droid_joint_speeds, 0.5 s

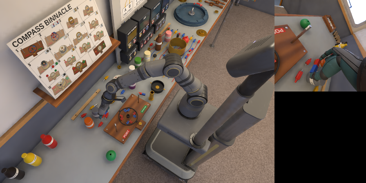R joints -22 32 11 94 33 32 -89, 462 322 105, 21 -7 -98, 0 100 -7, 31, tips 13 8 105, 14 65 105, 5 38 53. Torso joints 527. Base. Camera 61 602 1069, 28 -45 -85, -84 -55 1

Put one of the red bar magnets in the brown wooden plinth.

[-0.02, 0.01, -0.01, -0.02, -0.01, 0.00, 0.02, 0.81, 0.000, 0.000, 0.000, 0.000, 0.000, 0.000, 0.000, 0.000, 0.000, 0.000, -0.155, -0.193, -0.003]
